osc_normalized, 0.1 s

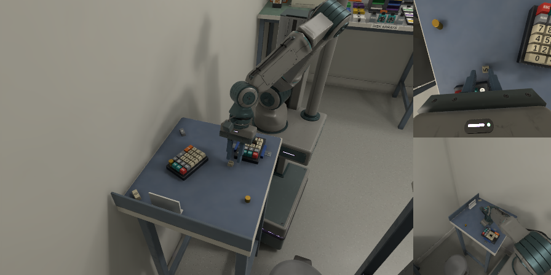R 457 5 884, 29 2 -96, 6 -100 -1, 27. Base. Camera 1063 278 1563, -63 -40 -66, -50 86 -4

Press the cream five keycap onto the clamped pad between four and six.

[0.007, -0.001, -0.001, 0.007, -0.009, -0.016, 0.51, 0.000, 0.000, -0.001]
